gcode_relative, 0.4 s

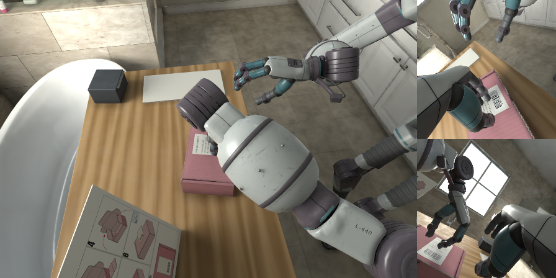R 611 -127 199, 65 -13 -74, 73 -16 67, 70, tips 21 13 154, 30 103 154, 6 103 155. L 731 -23 111, 4 17 -99, 20 97 17, 30, tips 21 -32 154, 30 -83 155, 6 -83 155. Base. Camera 798 406 723, -7 -59 -81, -99 14 -2

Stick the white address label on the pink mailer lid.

T1 G91 G1 X0.0 Y0.0 Z0.0 A0.0 B0.0 C0.0 S70.3
T2 G91 G1 X36.9 Y-12.6 Z-11.5 A0.0 B0.0 C0.0 S30.4
